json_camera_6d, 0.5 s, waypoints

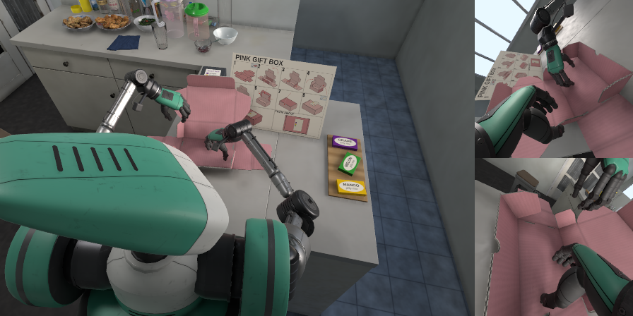R -83 -23 1136, -2 63 77, -74 -53 41, 72, tips 13 3 124, 21 89 125, 4 89 125, -12 90 122, -28 91 108. L -237 -154 1097, -2 48 88, -100 -5 0, 34, tips 15 -22 125, 21 -71 126, 4 -71 125, -13 -72 122, -27 -74 110. Base. Camera 1672, 2 -64 -76
{"right": {"position": [-0.083, -0.023, 1.136], "rotation": [-0.670, 0.565, -0.482, -0.742, -0.530, 0.410], "gripper": 0.072, "thumb": [0.013, 0.003, 0.124], "index": [0.021, 0.089, 0.125], "middle": [0.004, 0.089, 0.125], "ring": [-0.012, 0.090, 0.122], "little": [-0.028, 0.091, 0.108]}, "left": {"position": [-0.237, -0.154, 1.097], "rotation": [-0.045, 0.876, -0.480, -0.999, -0.049, 0.003], "gripper": 0.034, "thumb": [0.015, -0.022, 0.125], "index": [0.021, -0.071, 0.126], "middle": [0.004, -0.071, 0.125], "ring": [-0.013, -0.072, 0.122], "little": [-0.027, -0.074, 0.110]}, "base": [0.000, 0.000, 0.000]}

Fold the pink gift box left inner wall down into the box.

{"right": {"position": [-0.082, -0.016, 1.144], "rotation": [-0.671, 0.562, -0.484, -0.741, -0.533, 0.408], "gripper": 0.069, "thumb": [0.015, 0.006, 0.125], "index": [0.021, 0.089, 0.125], "middle": [0.004, 0.089, 0.125], "ring": [-0.012, 0.090, 0.122], "little": [-0.028, 0.091, 0.108]}, "left": {"position": [-0.256, -0.145, 1.091], "rotation": [0.109, 0.855, -0.506, -0.994, 0.109, -0.030], "gripper": 0.034, "thumb": [0.015, -0.022, 0.125], "index": [0.021, -0.071, 0.126], "middle": [0.004, -0.072, 0.125], "ring": [-0.013, -0.072, 0.122], "little": [-0.027, -0.074, 0.110]}, "base": [0.000, 0.000, 0.000]}
